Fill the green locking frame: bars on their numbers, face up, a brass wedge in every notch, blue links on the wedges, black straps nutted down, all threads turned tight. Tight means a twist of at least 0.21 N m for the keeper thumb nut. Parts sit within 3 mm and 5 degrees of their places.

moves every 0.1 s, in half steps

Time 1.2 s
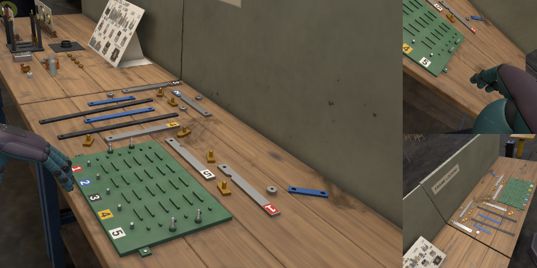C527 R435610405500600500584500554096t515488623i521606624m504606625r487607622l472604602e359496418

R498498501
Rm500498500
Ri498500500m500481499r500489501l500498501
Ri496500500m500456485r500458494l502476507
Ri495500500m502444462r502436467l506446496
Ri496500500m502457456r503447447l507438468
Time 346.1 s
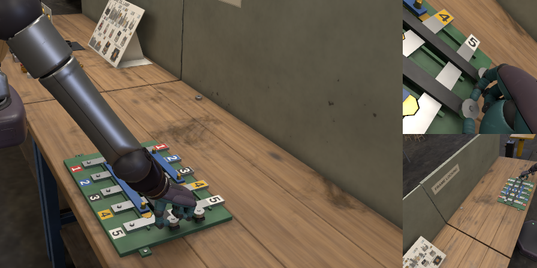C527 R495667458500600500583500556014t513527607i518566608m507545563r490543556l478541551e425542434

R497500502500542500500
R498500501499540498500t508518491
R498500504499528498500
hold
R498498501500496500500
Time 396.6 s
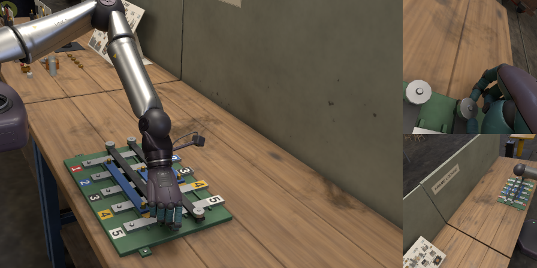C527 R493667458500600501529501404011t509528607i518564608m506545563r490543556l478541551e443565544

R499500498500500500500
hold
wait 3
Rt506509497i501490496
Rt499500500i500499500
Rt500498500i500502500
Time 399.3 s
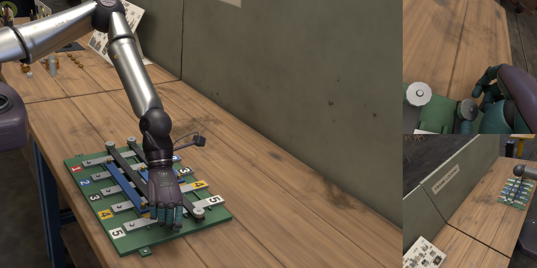C527 R493667457500600500529500404022t516521607i517572608m506543574r490540566l478540559e443566544

R513500508t501505500i500495500
R513500508
Ri500495500
Ri501495500
Ri500495500
Ri500499500
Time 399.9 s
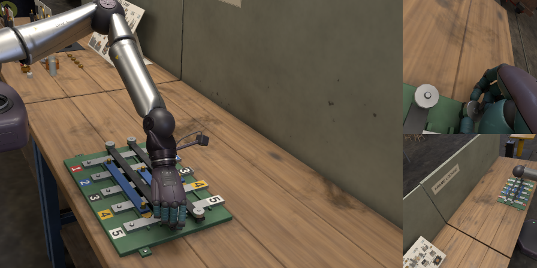C527 R495667459500600500529500404014t517526607i517566608m506543574r490540566l478540559e443567545

Rt500504498i501494497m500500499r500500499l501500499
Rt501512495i502488494m500500497r500500497l501500498
R497500499500502500500t502517492i504483490l501500497
R497500499500514500500m500500497r500500497
R498498501500526500500t501518492i503481490m500500497r500500497l501500498
R501498502500536500500m500500497l500500498
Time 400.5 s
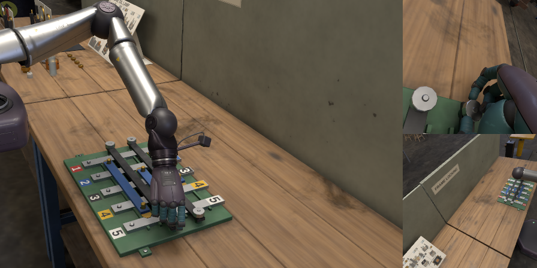C527 R495667459500600500520500402013t516527606i519566608m507543569r490540561l479540556e442571547

R501498502500540500500t501518492i501481490m500500497r500500497l500500498
R496500501500542500500m500500497l500500498
R493500500500542500500t506518491m500500497r500501497l500501498
R496500501500534500500
R494500502501526502500t508518491m500500497r500501498l500501498
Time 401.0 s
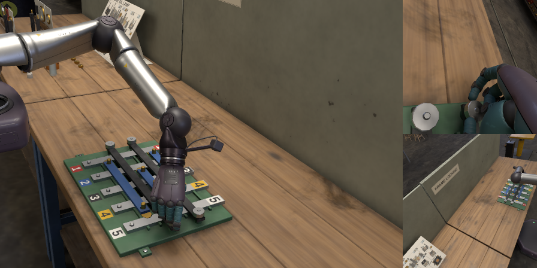C527 R496667459501600499494499400011t514528606i520566608m507543565r490541558l478541553e441581549

R494500502501520502500
R491500501501516502500
R491500501502516499500t504516493i501481489m500501499r499501499l500501499
R491500501502518499500
R489500502500526500500e505520497
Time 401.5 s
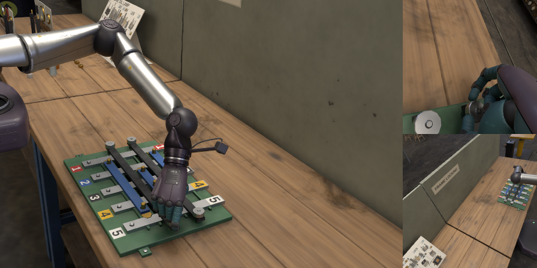C527 R496667458501600500483500402011t516529606i520565608m507544563r490542556l478542551e442583548

R489500502501532502500m500501500r500502499
R497498499500494500500
R496498501
Rt500513493i502483490
hold
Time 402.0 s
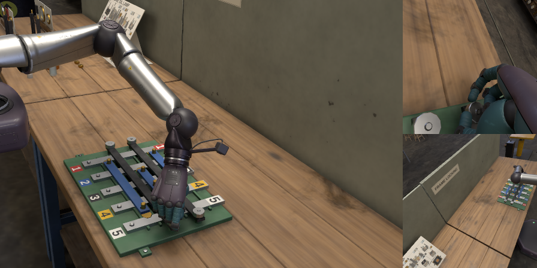C527 R496667458501600500484500401005t521533605i523561607m507545563r490543556l478542551e443583547

Rt497516492i501481490
R496498498t499515492
Rt500510496i499491498
Rt501510496i501490497
Rt501511495i502489496
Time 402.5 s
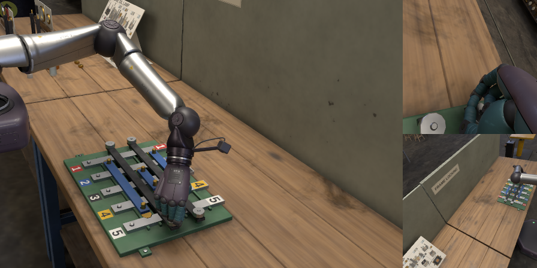C527 R498667458501600500484500401000t519540604i520551604m507545563r490543556l478542551e443583547

Rt501513493i502488494
Rt501514492i502487493
Ri503487492
Rt501510494i502492495m500500501r500499501l500499501
R487506499t499498499i499507500m500499505r500499502
Rt498484501i497520502m500500507r500496506l501497505
Rt498481503m500499506r500498506l501498505
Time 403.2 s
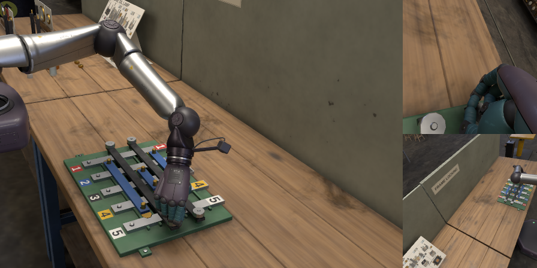C527 R498667459501600500484500401000t518537604i520553603m507544567r490542558l478540553e443583547

Ri496524505
Rt499493501i496522505m500500502r500500503
Rt500498500i497518503m500500504r500500502l500500502
Ri500501500r500500502
Ri501494500r500500502
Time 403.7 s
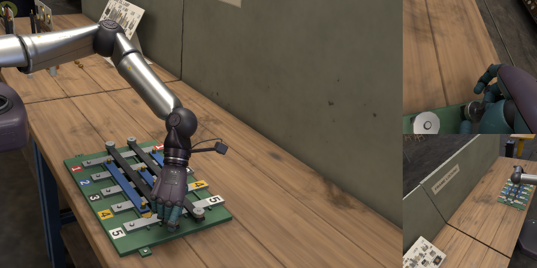C527 R496667458501600500484500401026t517521607i516580608m507544573r490540564l478539558e443583548

Ri501493500r500500502l501500502
Rt500501500i501495500
hold
hold
hold
R493498500
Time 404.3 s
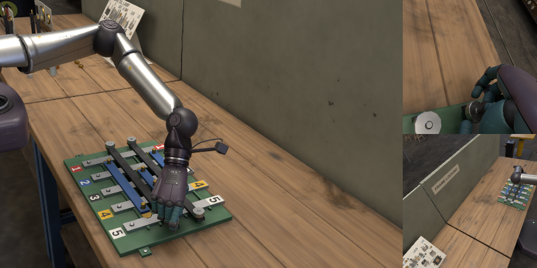C527 R496667458501600500484500401021t517522607i517572608m507544574r490540566l479539560e443583548

R487498499
R483500499
R482500498
hold
R492500498
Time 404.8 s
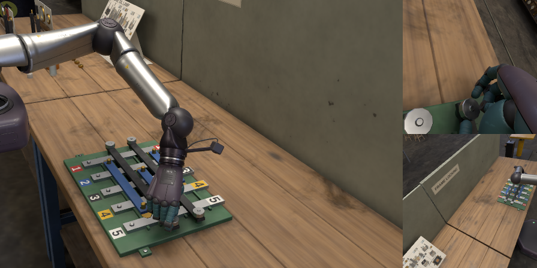C527 R493667458501600500484500401021t517522607i517572608m507544574r490540566l479539560e442582549

hold
Rt500502500i500495500
hold
Rt500503500i500494500
Rt501503500i501494500
Rt501503500i500499500
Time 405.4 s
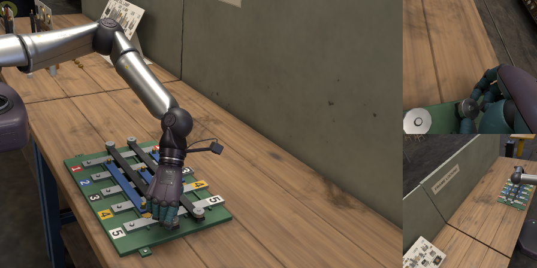C527 R493667458501600500483500401015t517525607i517566609m507544574r490540566l479539560e442582549

Rt500501499i501496498
Rt500508496i502490494m500500498r500500498l500500498
Rt501515494i503484491m500500497r500500497l500500497
R499498498500502500500t501517493i503483490l501500497
R499498498500514500500t502518493i504481491m500500497r500500497l501500497
R499498498498528501500i504481490m500500497r500500497
R497498499499538503500m500500497l500500498
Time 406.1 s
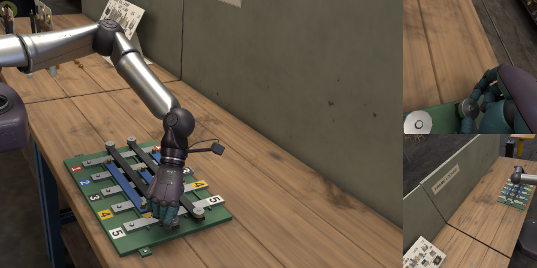C527 R493667458501600500478500403014t516526607i517565608m507544569r490540562l479539556e442583548

R497500499501542502500t503518492m500500497r500500497l500500498
R496500501500542500500
R496500501500542500500m500500497r500501497l500501498
R496500501500534500500
R497500499500526500500t507518491m500500497r500501498l500501498
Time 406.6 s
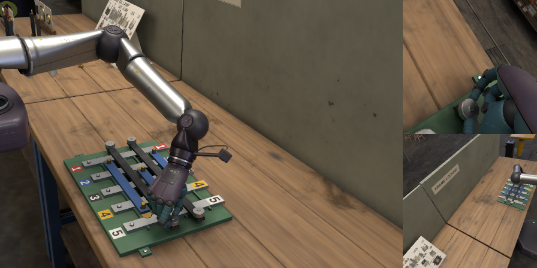C527 R493667458500600500451500413013t512527607i518565608m507544565r490541558l479540553e446586544

R497500499500518500500
R497500499500516500500e508512490
R499500498500516500500m500501499r499501499l500501499
R501500497500518500500
R502500499500524500500
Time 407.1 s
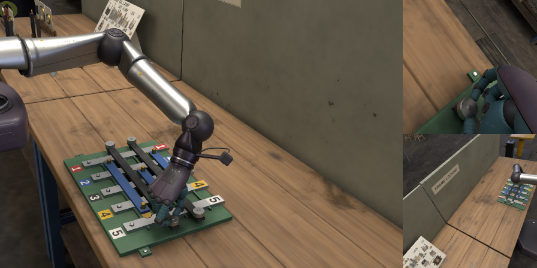C527 R493667459500600499441499419013t513527607i518565608m507545563r490541557l478541551e447588542

R502500499500532500500t508518492r500502499l500501500
R501500497500530500500
R501500497502526499500
R499500498500498500500
Rt511518491i503482490
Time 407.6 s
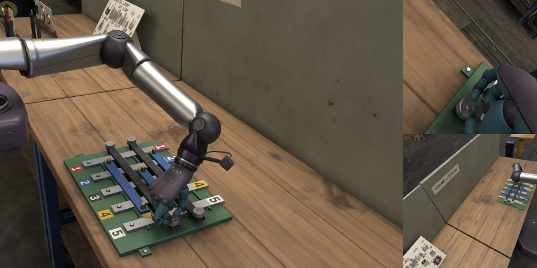C527 R493667459500600500429500430013t511527607i518564608m507545563r490543556l478542551e450588539

hold
hold
hold
R504500492500510500500
R508502490502520499500
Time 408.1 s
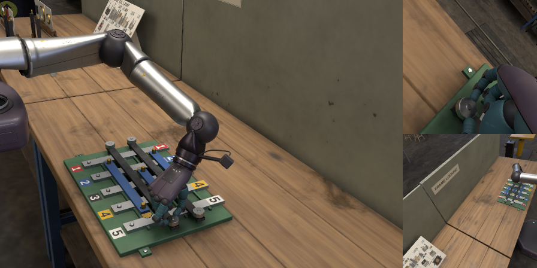C527 R493667459500600500432499426013t513527607i518565608m507545563r490543556l478542551e449587540

R508502490502530499500
R506502491500532500500
R506502491500524500500
Rt514518491i503482491
hold
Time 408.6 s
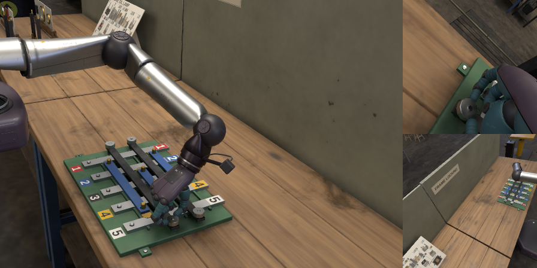C527 R493667459500600500421500439012t510528607i519565608m507545563r490543556l478542551e452587535

hold
Rt507517491i499482489
R508502487
R507502488499506498500
R506502491500516500500
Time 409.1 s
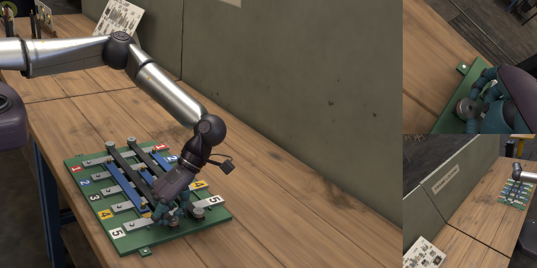C527 R493667459500600500420500440012t509528607i520565608m507545563r490543556l478542551e453587535

R504502492500526500500
R504502492500532500500e518510469
R503502493500530500500
R503502493500524500500
R503502493500518500500
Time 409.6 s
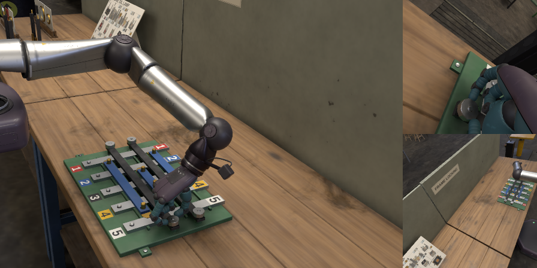C527 R493667459500600500411500455011t506529606i520564608m507545563r490543556l478542551e455588531

R503502493500514500500
R503502493500514500500
R503502493500512500500
R504502492500512500500
R504502492500512500500t514515493
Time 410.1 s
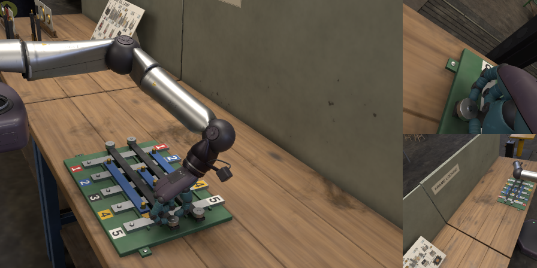C527 R493667459499600500407499463010t506530606i520564608m507545563r490543556l478542551e456588528

R503500491502512499500
R503500491502512499500
R503502491500512500500
R503502491500512500500
R503502491500510500500
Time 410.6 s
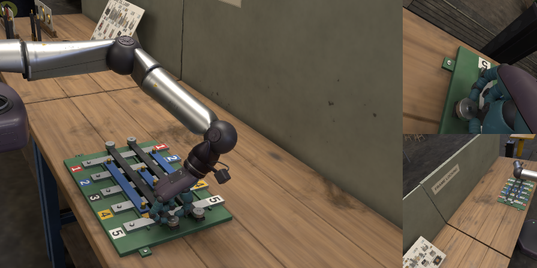C527 R493667460500600500404500471009t506530606i520564608m507545563r490543556l478542551e457588526

hold
hold
hold
R501500497500500500500
hold
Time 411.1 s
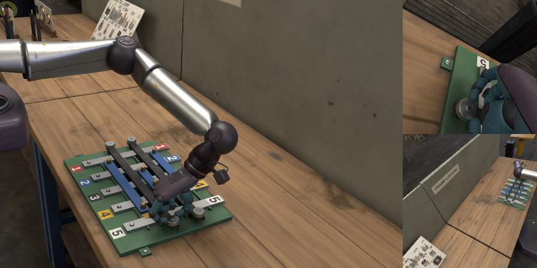C527 R493667460500600500404500473009t507530606i520564608m507545563r490543556l478542551e458588526

Rt515514492
hold
hold
Rt508510497i500488494
Rt502502499i500497499
Rt499498500i500501500
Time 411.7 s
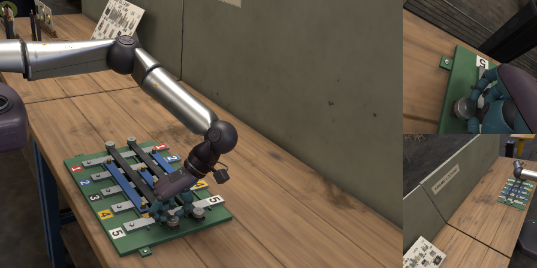C527 R493667460500600500404500473009t508531606i519564608m507545563r490543556l478542551e457587526

Rt499495501i501504500
Rt501492500i500507500m500500501r500499501l500500501
Rt506491501i499508499m500499505r500498504l501498503
Rt508494500i498505500m500499506r500499503l501497504
Rt507498500m500500506r500498506l500499504
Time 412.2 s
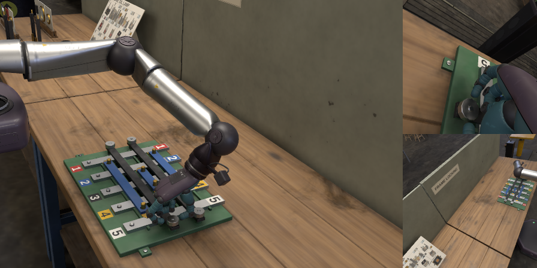C527 R493667459499600500404500473023t513521607i518572607m507544568r490542559l479540554e458588525

Rm500500506r500500504l500499502
Rt502501500m500499505r500500504l500500502
Ri499500500r500500502
Rt501501500r500500502l501500502
Rm500500501r500500502
Rr500500502l500500502
Ri500499500r500499502l500500502
Rr500499501
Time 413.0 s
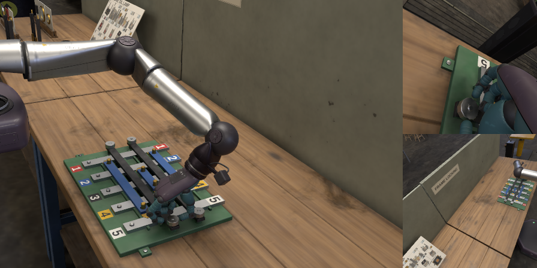C527 R493667459500600500404500473021t516522607i517572608m507543574r490540566l478539559e458588526

hold
R499498496500494500500
R501500490499486498500
R502500489499466498500
R501500490499444498500
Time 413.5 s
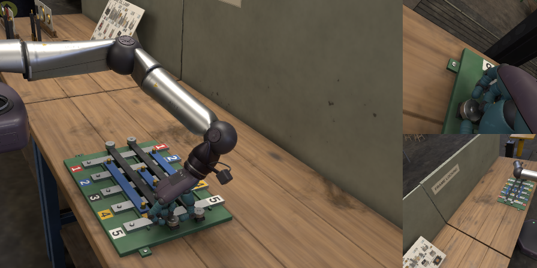C527 R494668458500600500407500463020t516522607i517571608m507543574r490540566l478539559e457588527

R498498494500418500500e460504570
R498498497500400500500
R498498497500388500500
R498498497499382498500
R498498497497380499500e442462569
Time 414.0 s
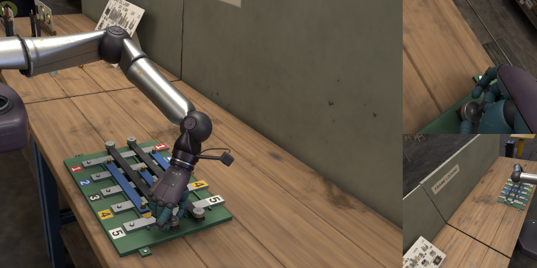C527 R494668457500600501456501410021t517522607i517571608m507543574r490540566l478539559e448586542

R498498497497380499500
R498498497497382499500
R498500497499386498500
R497500495499396498500t500501500
R496500493497408499500t500502499
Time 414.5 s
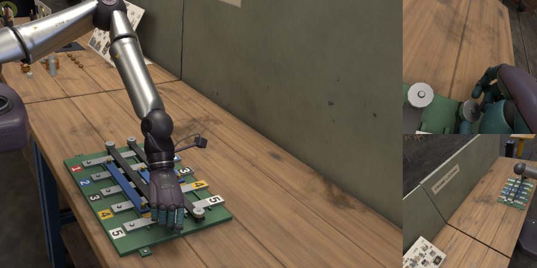C527 R494668457499600501535501406021t517521607i517571608m507543574r490540566l478539559e445564541

R497498495497420499500
R502494496499422498500e528350259
R507492500501420497500
R509490503502424496500
R508492504504438495500
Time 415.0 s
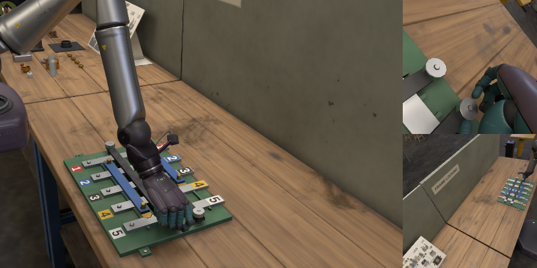C527 R494668456498600499580500439020t517522606i517571608m507543574r490540566l478539559e450535498

R505494504502458496500
hold
hold
hold
Rt500501500
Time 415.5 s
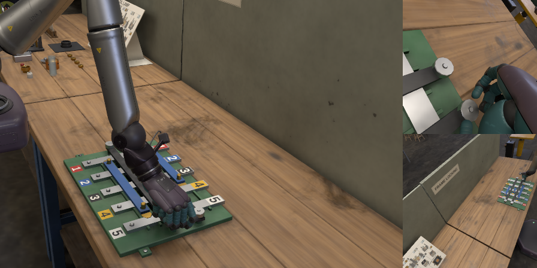C527 R495668457500600499587500451020t517522606i517571608m507543574r490540566l478539559e448532485

hold
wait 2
R497496502t500501500i500496500
Ri500495500
Rt501500500
Ri501495500
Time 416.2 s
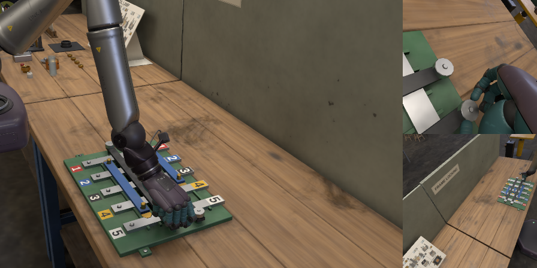C527 R494667457500600500587500451018t517522607i517567608m507543574r490540566l478539559e448532485

Ri501495500
Ri501495500
R498500501t500502499i500498499
Rt500510497i501492496m500500498r500500498l501500498
Rt501517494i502487492m500500497r500500497
Rt502519493i504484490m500500497l501500497
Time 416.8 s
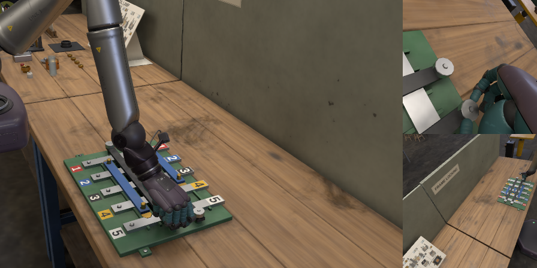C527 R494667457500600500587500451014t517524606i518564608m507543572r490540565l479539558e448532485

Rm500500497r500500497
R500498500502510499500t501519492i502481489m500500497r500500497l500500498
R500500500502524499500i494482490m500500497r500500497l500500498
R500500500502536499500t502518492m500500497r500500497l500500498
R498500494500542500500
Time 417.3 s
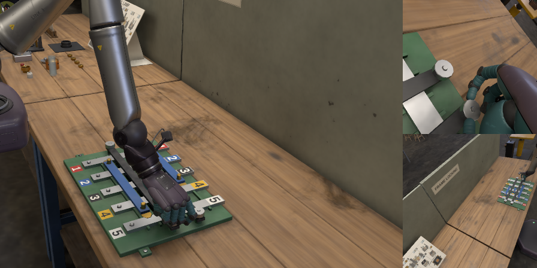C527 R494667458500600501582500443012t512527607i523564609m507543568r490540561l479540555e449532491

R497502492501544502500t509517491m500500497r500501497l500501498
R498500497500492500500
R498498497t511517491m500500497l500501498
Rm500501498r500501498l500501498
hold
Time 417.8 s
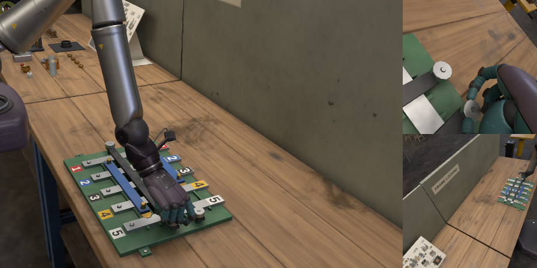C527 R494667458500600501581500441013t515526608i523565609m507544564r490541557l478541552e448532492

hold
R497502492500512500500i499480488m500501499r499501499
R495504489498522501500
R495504489498530501500
R494504487498532501500t509518490i500480488r500501500
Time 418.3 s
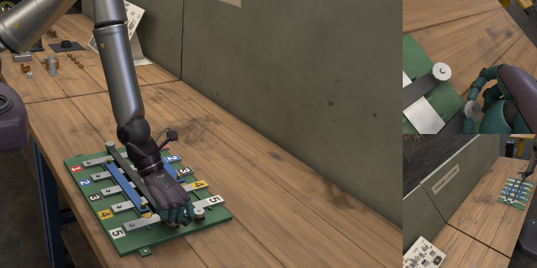C527 R495667459500600500576500436014t514526608i521565609m507545563r490542556l478541551e449534497

R499498498502492499500
hold
R499498498502482499500
R500500500
Rt508519490i499480488
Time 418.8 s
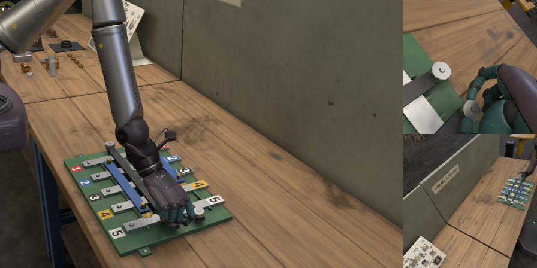C527 R494667458501600500579500439014t516526608i522565609m507545563r490543556l478541551e449533493

R499500498500508500500
R498502494500518500500
R495504492499526503500
R492502491498532501500t504518491i501482489
R492502491498536501500
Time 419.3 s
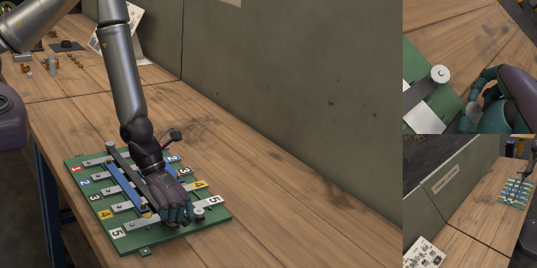C527 R495667459500600500572500431013t520526607i520564608m507545563r490543556l478541551e449535502

R492502491500536500500
R491502489500532500500
R498498497500492500500
hold
Rt498511496i503482490
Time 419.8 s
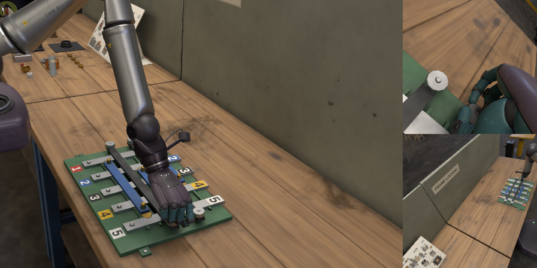C527 R497667458500600500566499425000t526540601i519559607m507545563r490543556l478541551e449537508

R488500500t494506499i503483490
Rt494505500i503483490
R497498502500500500500t495505498i504482489
Rt495506497i504482489
Rt496508496i504481489
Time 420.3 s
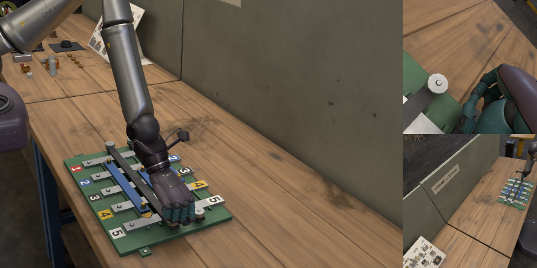C527 R498666458501600500568499427000t523544602i519554607m507545563r490543556l478541551e449537507

Rt497509495
Ri504482488
Rt497511493i504481487
R497498499500500500500
hold
Rt497512492
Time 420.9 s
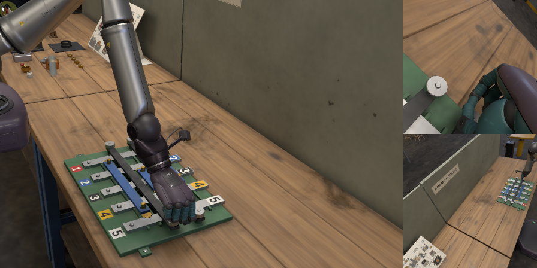C527 R498666458501600500568499427000t523543604i519552608m507545563r490543556l478541551e449537507

Rt498513491i504482487
R497498499i504483487
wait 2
Rt498512490i504485487
hold
Rt499509491i503488489m500500501
Rt498498499i501502497m500499504r500499503l501499503
Rt496482501i498519501m500498509r500499504
Rt496476503i497523502m500499506r500498506l500498505
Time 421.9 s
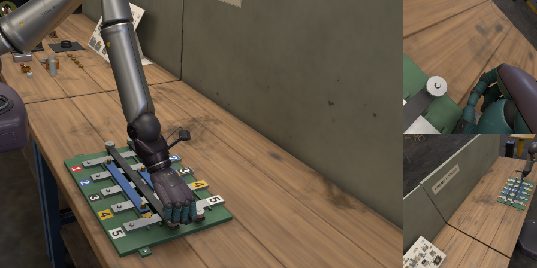C527 R498666458501600500568499427002t520535603i519560606m507543569r490542559l479540554e449537507

Rt496479504i496521503m499500506l500499503
R498502501t497485503i498510501m499500505r500500502
Rr500500502l500500502
Rt497493501i500500499m500500502r500500502
Rt499495501i500499500
Rr500500502l501500502
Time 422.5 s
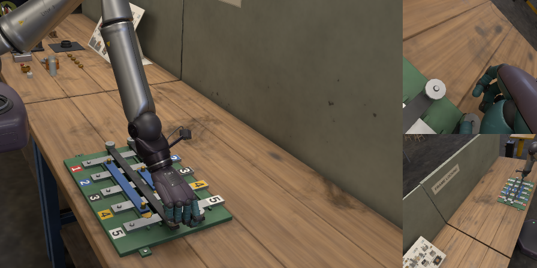C527 R499665458501600500568499427023t516521606i516574608m506543574r490541565l479539559e449536507

Rt500496501i500499500r500500502
Rt500497501
Ri500499500
Ri500499500
Rt499498501i500499500
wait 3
R499498498
hold
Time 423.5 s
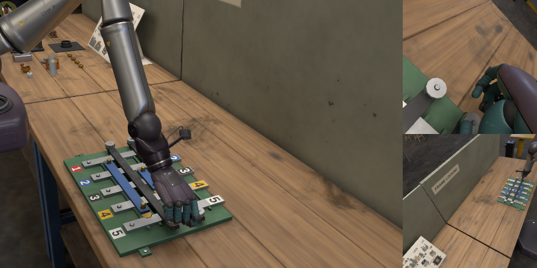C527 R499665458501600500568499427022t517521606i517573608m506543574r490541566l479539559e449537507

hold
R497500499t500498501
hold
R497498499t500499501
hold
Rt500499500
R500500500
Rt500498500i500501500
Rt500499500
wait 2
R482500502t500501500
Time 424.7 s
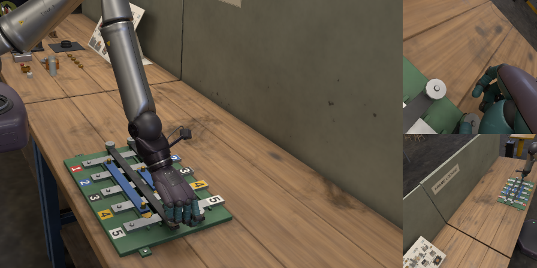C527 R499665458501600500568499427024t516520607i516573608m506543574r490541566l479539559e449536508

R467500505501500502500
R462486504
R469472501
R482464498
R487470499
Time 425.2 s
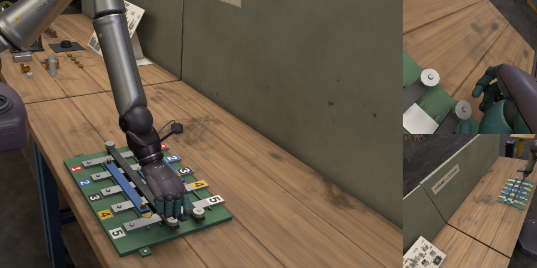C527 R493661458500600500568500427023t516520607i516573608m506543574r490541566l479539559e446532507

R492482498
hold
hold
hold
R501508497
R503516498
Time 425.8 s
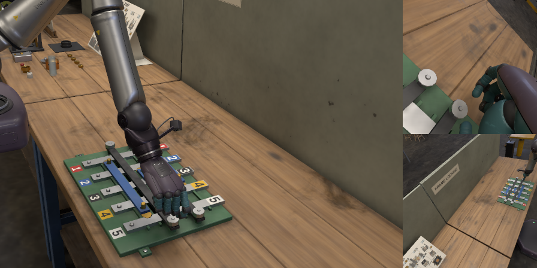C527 R493660458500600500568500427023t516520607i516573608m506543574r490541566l479539559e444530507

R505528497
R507534496
R507534496
R505530497
R503518498
